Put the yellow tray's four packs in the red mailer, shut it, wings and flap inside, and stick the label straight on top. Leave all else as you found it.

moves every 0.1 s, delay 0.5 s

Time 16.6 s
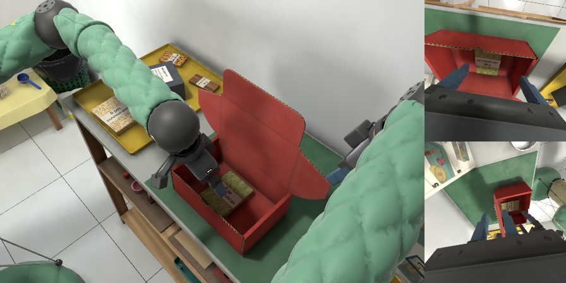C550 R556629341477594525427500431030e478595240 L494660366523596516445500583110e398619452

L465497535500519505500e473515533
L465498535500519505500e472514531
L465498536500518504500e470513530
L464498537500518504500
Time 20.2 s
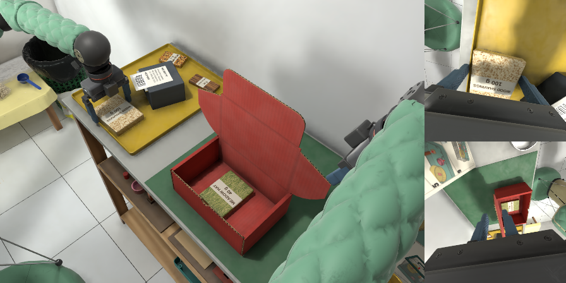C550 R556629341477594525427500431030e478596239 L425686437500600499568500573110e325648513

L499498500501500500490e504499499
L501492498501500500490e507496498
L503484495e511491496
L511476487500497499500
L520472479500493499500
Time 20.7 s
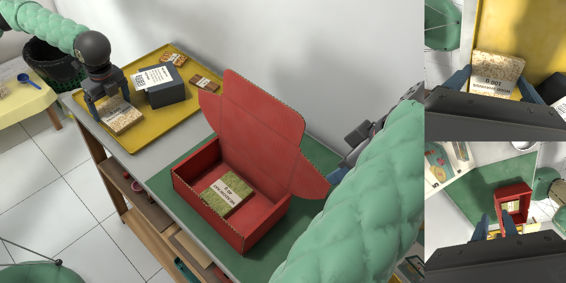C550 R556629341477594525427500431030e478596239 L425686437500600499568501573100e325648513

L527473473500488500500
L529476469500484500500
L529479468500482499500e543485478
L529480468500482499500e540482477
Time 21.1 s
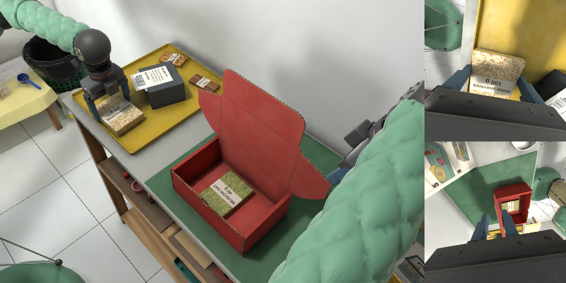C550 R556629341477594525427500431030e478596239 L426682436500600500568500573099e329643511

L529482467500481499500
L528482466500482499500
L528483465499482499500
L528483465499481500500
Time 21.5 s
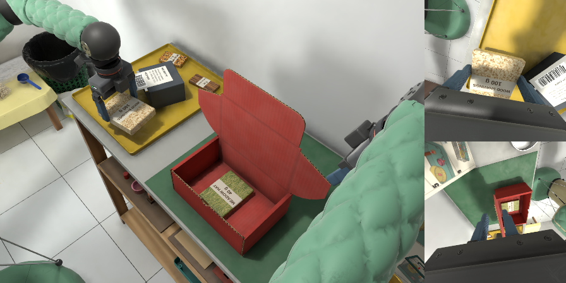C550 R556630341476594525427500431030e478596239 L437672425500600500555500584099e342638505

L527483465500481500500e537486468
L527483464500482499500e535484466
L528484464500482499500e534485465
L527486466500482499500
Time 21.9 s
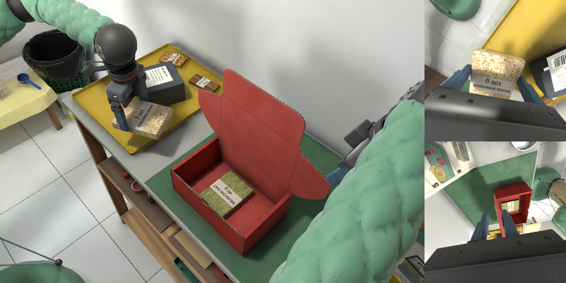C550 R556629341477594525427500431030e478596239 L452664409500600501526499597099e362628492

L529486466500482499500
L531488467500482499500
L533491468500482499500e531492458
L535493470500482499500e529492457
